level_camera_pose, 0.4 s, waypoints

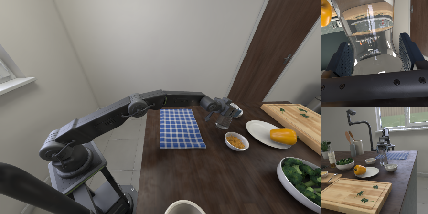R 383 353 467, 87 37 32, -34 0 94, 76. Camera 492, 0 59 81, 100 0 0
R596588367587537532466500594076

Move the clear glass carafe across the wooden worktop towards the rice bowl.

R596589367587537532466500594094
